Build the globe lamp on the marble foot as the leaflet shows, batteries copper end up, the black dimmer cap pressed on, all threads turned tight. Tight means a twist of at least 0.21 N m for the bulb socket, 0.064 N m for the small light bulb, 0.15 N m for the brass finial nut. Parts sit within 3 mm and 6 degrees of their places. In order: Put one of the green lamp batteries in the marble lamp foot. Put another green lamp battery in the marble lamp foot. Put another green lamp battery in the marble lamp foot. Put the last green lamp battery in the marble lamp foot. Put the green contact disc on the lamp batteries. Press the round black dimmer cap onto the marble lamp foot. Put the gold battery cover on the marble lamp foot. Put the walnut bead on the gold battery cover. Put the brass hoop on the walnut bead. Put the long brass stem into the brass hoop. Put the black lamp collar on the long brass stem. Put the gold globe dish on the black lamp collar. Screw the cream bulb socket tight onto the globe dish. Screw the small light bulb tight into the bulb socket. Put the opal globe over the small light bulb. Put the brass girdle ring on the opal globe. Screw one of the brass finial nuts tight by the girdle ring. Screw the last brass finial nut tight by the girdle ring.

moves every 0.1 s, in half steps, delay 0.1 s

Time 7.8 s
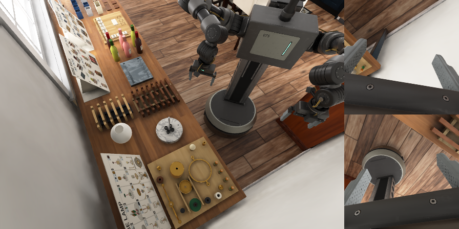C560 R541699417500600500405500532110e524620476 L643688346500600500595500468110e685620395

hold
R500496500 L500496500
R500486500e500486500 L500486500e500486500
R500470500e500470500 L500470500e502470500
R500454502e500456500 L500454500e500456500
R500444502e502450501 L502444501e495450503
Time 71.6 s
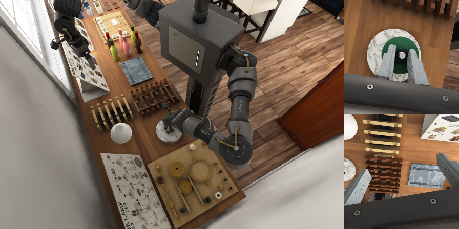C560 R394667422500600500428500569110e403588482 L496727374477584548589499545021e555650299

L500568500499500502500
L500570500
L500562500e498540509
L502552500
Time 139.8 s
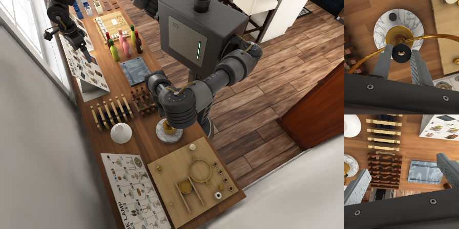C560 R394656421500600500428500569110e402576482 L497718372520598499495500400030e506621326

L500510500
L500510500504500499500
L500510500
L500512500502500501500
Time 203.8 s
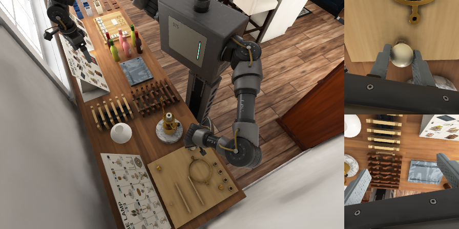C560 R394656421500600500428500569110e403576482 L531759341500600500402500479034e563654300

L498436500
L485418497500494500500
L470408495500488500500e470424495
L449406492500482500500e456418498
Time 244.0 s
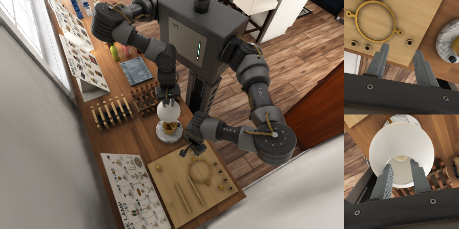C560 R496696374502600492402500479030e444599400 L526719324500600500443500583041e572622297

R502504491509500502500
R504504491509500502500
R502504493506500501500
R501506494504500501500
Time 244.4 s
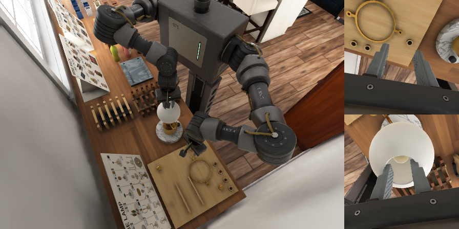C560 R496697373500600498402500479030e446600398 L526719324500600500443500582041e572622297

R499506496
hold
hold
hold
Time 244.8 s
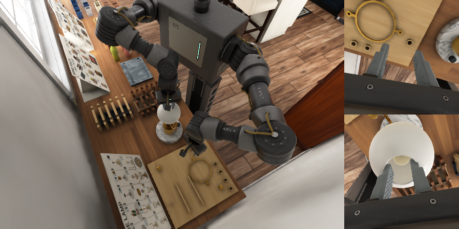C560 R496697372500600500402500479030e447601398 L526718324500600500443500583041e572622297

hold
R500502500500500500490
R500502500500500500490 L500500500
R500502500500500500490
R500502500500500500494
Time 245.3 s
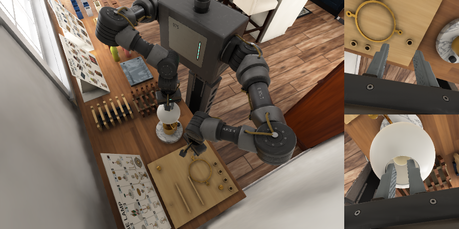C560 R496698372500600500402500479020e447601398 L526719324500600500443500582041e572622297

hold
hold
R500492500
R500482500
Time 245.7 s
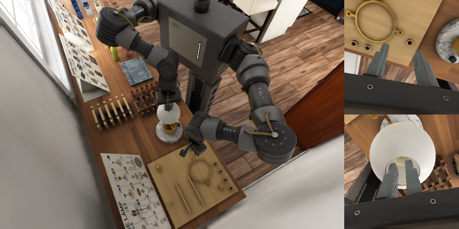C560 R497698372500600500402500479014e448602397 L526719324500600500443500583041e572622297

R498464500
R498444500
R482436500500508500500
R450440498500520500500e465456535
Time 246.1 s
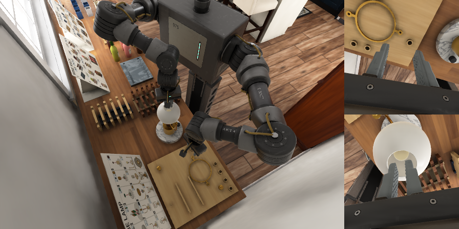C560 R496690372500600500402500479014e447597399 L526719324500600500443500583041e572622297

R425454496500530500500
R414466494500532500500
R427468495500528500500
R448462496500520500500
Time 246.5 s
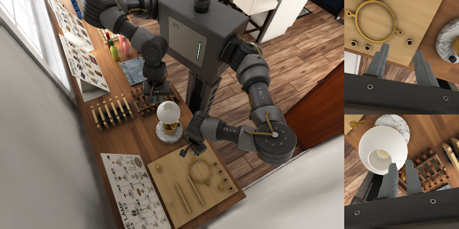C560 R482681371500600500400500499014e438590407 L526719324500600500443500582041e572622297

R473460498500512500500
R492466500
R500480500
R500492500
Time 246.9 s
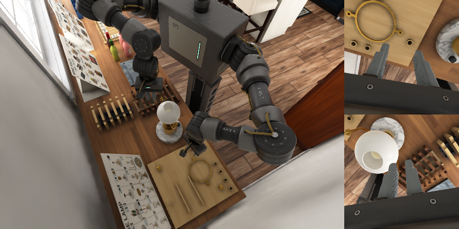C560 R477674371500600499400501506014e434586412 L526719324500600500443500582041e572622297

hold
hold
hold
B500500501
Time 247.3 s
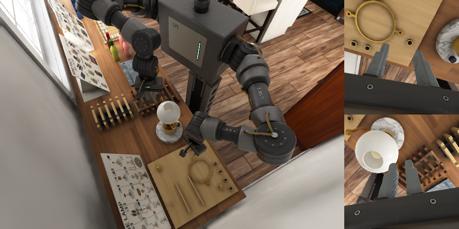C560 R477673371500600500400500506014e434586412 L526719324500600500443500583041e572622297

B496500509
B490500524
B484499542
R509498502500500502500 L509498502 B479499556
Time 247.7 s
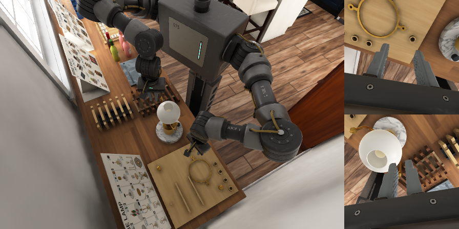C560 R481674370501600500400501501014e436586410 L533719325501600500440500580041e578622299

L511498502 B476499563
R507498502 B474498566
B475498565
L497500503 B478499557
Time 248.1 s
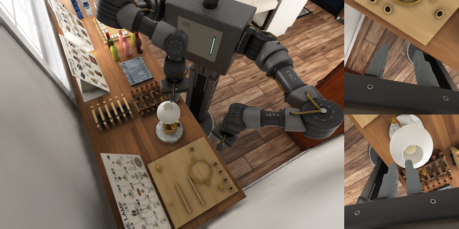C560 R506673368500600500402500482014e452586400 L565719335500600500426500567041e611622317

B483499543
L494500499 B488499529
B496500513
R493502498 L493500496 B508500511
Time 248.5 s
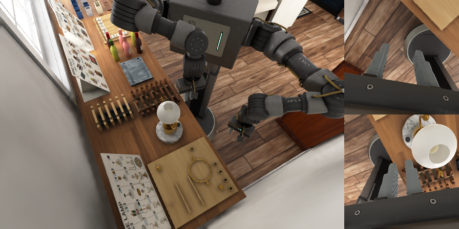C560 R520673371500600500404500471014e465586394 L582718344500600500418500558041e634622334

B524500523
R496502491 L496502493 B539501540
L502506489 B547502549
B547502549
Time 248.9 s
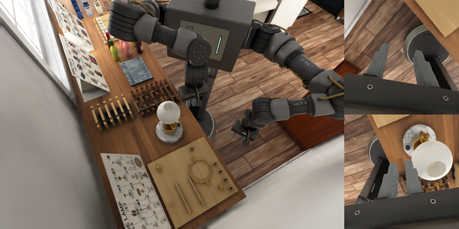C560 R522673358500600499407500463014e466586380 L586718337500600500414500551041e639622331

B539501540
B525501525
hold
R493494520
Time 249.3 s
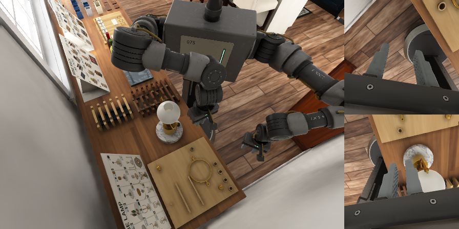C560 R530674339500600501411500454014e471586355 L596720325500600501409499541041e649622328

L495492514
hold
R502504491
hold
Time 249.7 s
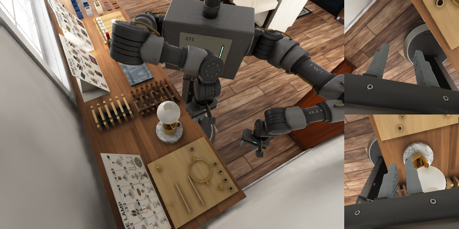C560 R529673343500600499411500454014e471586355 L594718328500600500409500542041e649622327

hold
hold
hold
hold
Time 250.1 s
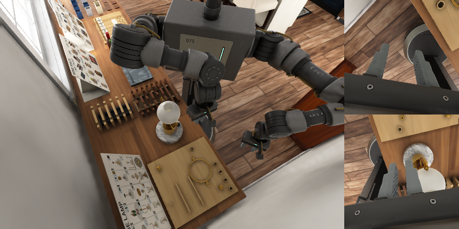C560 R529673342500600500411500454014e471586355 L595719327500600500409500542041e648622327

hold
R502506491500500500513 L496498493500496500486
R502514489 L487496489500492500500
R504542483 L470510477500482500500
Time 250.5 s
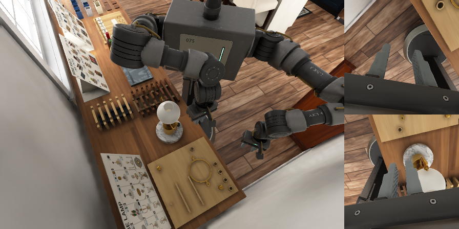C560 R529674341500600500411500454014e471586355 L594718326500600500409500540030e648622327

R504574474 L454532462500474500500
R506602464 L440548449500466500500
R508612457 L434554442500462500500
R509616459e526580473 L434556440500460500500
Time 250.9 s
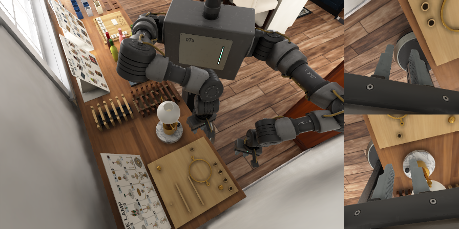C560 R530689336500600500411500454027e474596351 L585725319500600501403500522027e640626322

R508614465500500500500e530578478 L432554442498458500500
R506608474e522576482 L433552446498460500500
R506602482e517576486 L431552447498460500500
R502600489e518574489 L432554442498460500500
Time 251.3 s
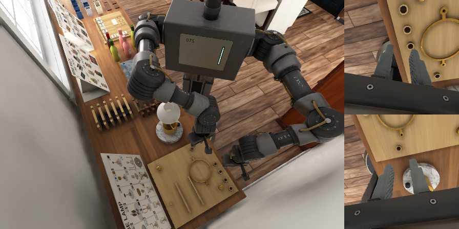C560 R531712329500600501411500454027e479612346 L571736307500600501400500495027e624634317

R501598494e506584490 L432554440498460500500
R500598498e502594493 L434554442500460500500
R500596502 L438552447500462500500
R500596502e507596502 L448548457498468500500
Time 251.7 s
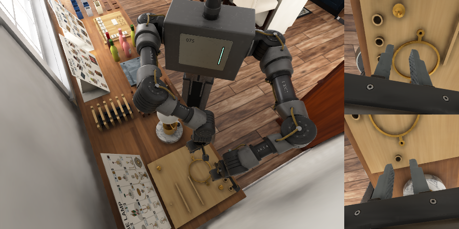C560 R531732328500600501411500454027e482628344 L558747296500600501405500468027e608643315

R502592501e502598510 L461544468498476500500
R500588502e501594512 L479536480498486500500
R500576500 L492526492
R499556502 L500516500
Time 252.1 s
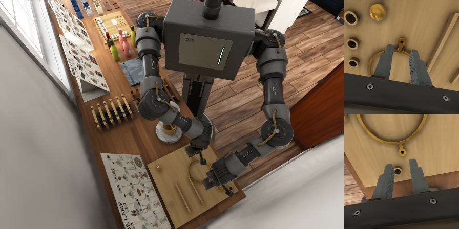C560 R532748328500600501411500454027e483647345 L551754290500600501411500454027e595652317

R500532502
R500514502e499518504
hold
hold
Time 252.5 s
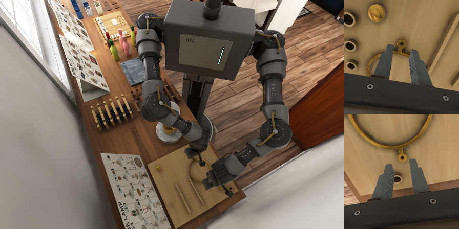C560 R531756328500600500411500454027e484654347 L551756290500600500411500454027e595653317

R500500500
hold
R500506500 L500504500
R500516500 L498516500
R500530500 L498532500
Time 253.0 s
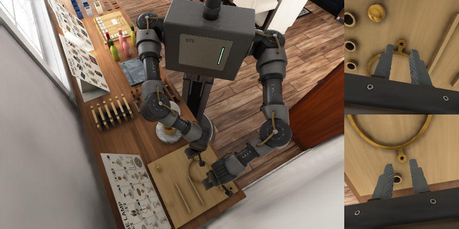C560 R531756328500600500411500454027e484655347 L551756290500600500411500454027e595653317

R500544500e504544516 L499546502
R499546502 L499546502
R499536502 L498536500
R500520500 L498520500
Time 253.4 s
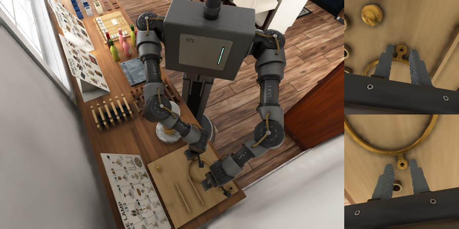C560 R531764328500600500411500454027e485662349 L551764290500600500411500454027e591659319

L500508500
hold
hold
R500500500500500498473 L500500500500500500473
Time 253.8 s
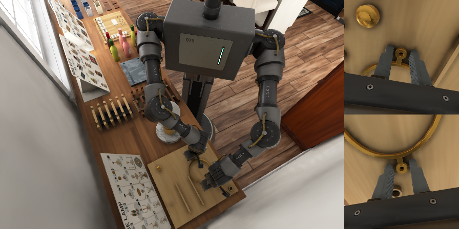C560 R531767328500600500411500454027e486664350 L551767290500600500411500454027e590661320

hold
R500502500500500500500 L500502500
hold
hold
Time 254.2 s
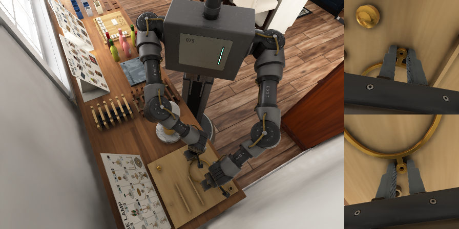C560 R531767328500600500411500454018e485664350 L551767290500600500411500454018e590661320

hold
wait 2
R500490500 L500490500
R500476502 L500474502
R500452500 L500450502500498500500
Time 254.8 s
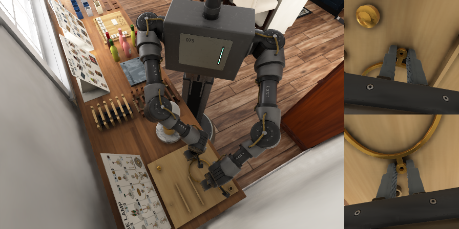C560 R531766328500600500411500454017e485664350 L551766290500600500411500454018e590661320

R497432503500498500500 L501432506
R494418508500492500500 L503418512500492500500
R491416513500488500500 L505414521500488500500e537440485
R487414515500486500500 L505412528500486500500
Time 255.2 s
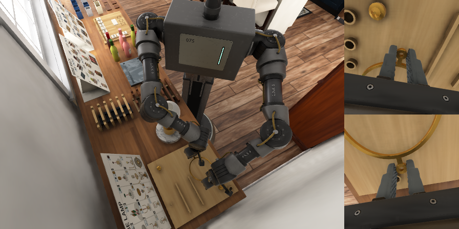C560 R531754329500600500412500452018e481656347 L551754291500600500412500452018e596652317

R488414517502486500500 L505414530502486500500
R488412517502484500500e472434488 L505414530502486501500
R487414515502484500500e477420491 L505414530502486501500
R487414515500484500500e484412492 L505414530502486500500
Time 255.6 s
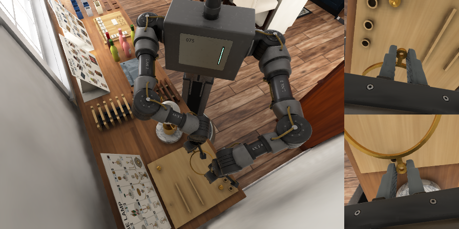C560 R529739331500600500416500445018e475645345 L552739296500600499417500445018e604641315

R489414515500484500500e487404497 L505414530502486500500e516426498
R488414517500484500500e490404500 L506416532502486500500e515412503
R487410515500484500500e487408505 L505410530500486500500e510408506
R488412517502486500500e483424508 L506414532502486500500e511412510
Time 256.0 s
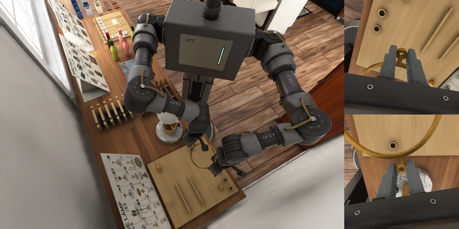C560 R526720335500600499424500435018e471626344 L553720302500600500424500435018e608627315

R489412515502486500500e485418514 L506414532502486500500e511416512
R489414513502486500500e490410519 L506414532502486500500e512420516
R489414513500484500500e489414521 L504414532500486500500e509418520
R489414515500486500500e485426522 L504414532500486500500e510422524
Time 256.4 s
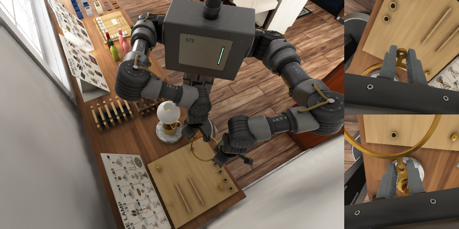C560 R524703338500600500431500428018e469609346 L555703308500600500431500428018e610611317

R491414514500486500500 L504414532502486500500e512430524
R491414513500486500500 L504414532502486500500e511426530
R490414511500486500500 L503414530502486500500e510426533
R490422511500486500500 L503424528502486500500e512434532
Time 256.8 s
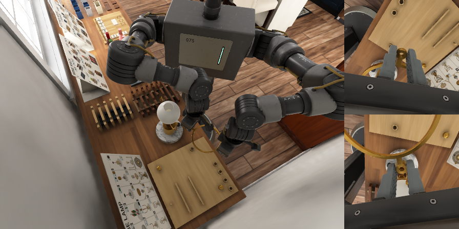C560 R522686341500600500439500421018e465595351 L556686314500600500439500421018e613596322

R492434510500488500500e489444530 L502434524500488500500
R496454507500492500500e496452526 L502454518500492500500
R499470504502496500500e501464520 L500472510
R500486500502498500500e501480512 L501486504
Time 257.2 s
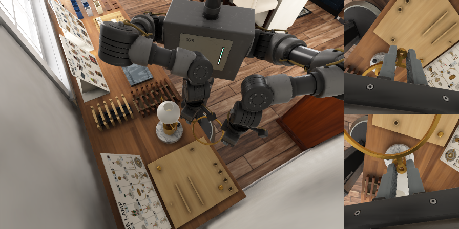C560 R520673343500600500445500416017e463584357 L556673319500600500445500416018e615585327

R500496498
L498498500500500500500
hold
hold
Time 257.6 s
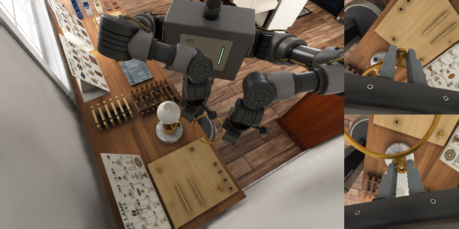C560 R520671343500600500446500416017e463582358 L556671320500600500446500416018e615584328

B498500496
L500500500 B494500484
B487500467
R495498505 L495498505 B481501454
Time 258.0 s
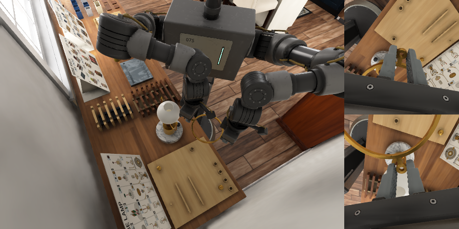C560 R518671344500600501444501417017e462582361 L554671320500600500444500417018e612584328

L492496508 B476501446
B474501442
L499496506 B475501443
B477501446
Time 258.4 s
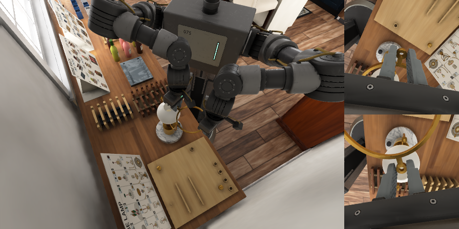C560 R504671360500600500430501428017e452582386 L535671330501600500430500428018e594584326

B481500455
B487500468
B494500483
R501500496 L501502496 B500500487
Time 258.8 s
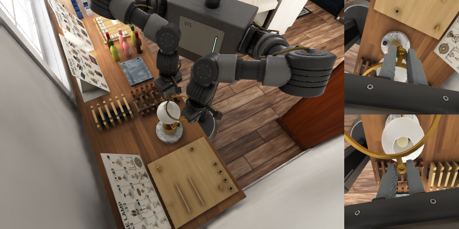C560 R496671374500600500421500439017e448582407 L523671341500600500421500439018e580584328

B506500475
B510499456
L492500500 B512499445
B512499446
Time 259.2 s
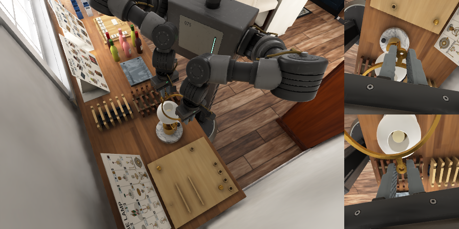C560 R491671375500600501417500444017e444582412 L515671340500600500417500444018e571584325

L491498506 B509499459
B505500478
hold
R517496496 L516498496
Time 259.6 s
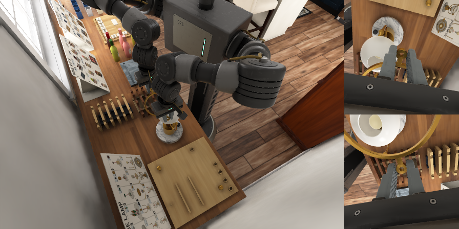C560 R476672381501600500411501455017e436582423 L496671343501600500411501454018e552584321

hold
hold
hold
hold
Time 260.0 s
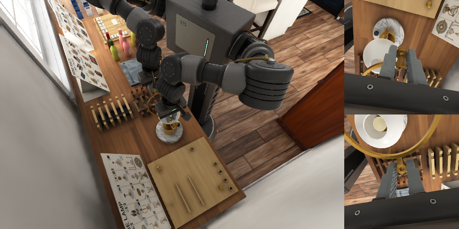C560 R479671380500600501411500454017e437582422 L499671342500600500411500454018e553584320

hold
L506498501
hold
hold
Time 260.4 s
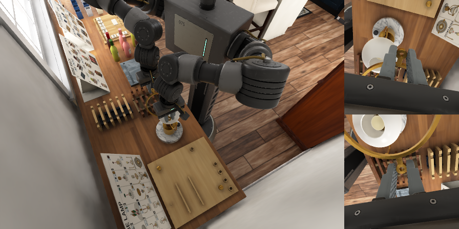C560 R478671380500600500411500454017e437582422 L498671343500600500411500454018e553584320

R501508506 L501508506
R505520513 L505518511
R513536521 L513536519
R521550528 L521550526
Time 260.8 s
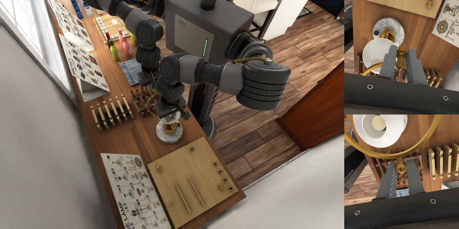C560 R479673381500600500411500454017e436583422 L499673343500600500411500454018e553585320

R526562531 L526562531
R526564533 L526564533
R524558531 L522558532
R519548528500500500500 L517548527
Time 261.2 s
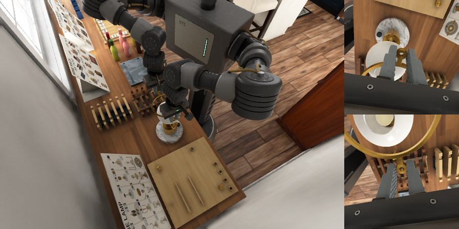C560 R484684387500600500411500454018e436590417 L503684349500600500411500454018e550592317

R513532521 L513532519500502500500
R509520512 L509520512
R506510507 L506510507e496500501
hold
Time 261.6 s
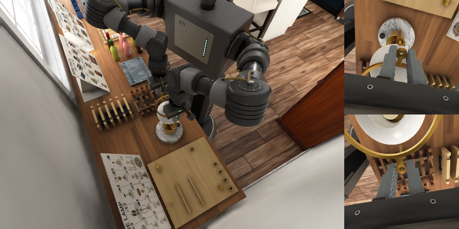C560 R487692391501600500411500454017e436596414 L506692353500600500411500454018e548597316

hold
hold
R498500500
R498502499 L500502500
R498506499e504498499 L500506500
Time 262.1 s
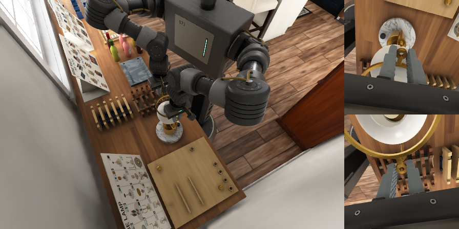C560 R487692391501600500411500454017e436596414 L506692353500600500411500454018e547596316

R498508500 L500510500
R498510500 L500512502
R500512502 L500512502
R500510500 L500512502
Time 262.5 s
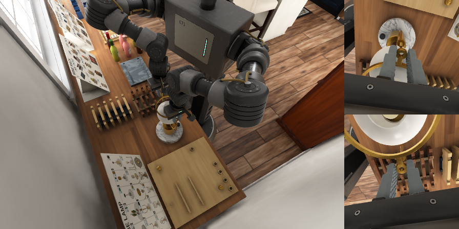C560 R487694391501600500411501454017e437597413 L506694353500600500411500454018e547598316

R500510500 L500510500
R500510500 L500510500
R500510500 L500512502
R500510502 L500512502
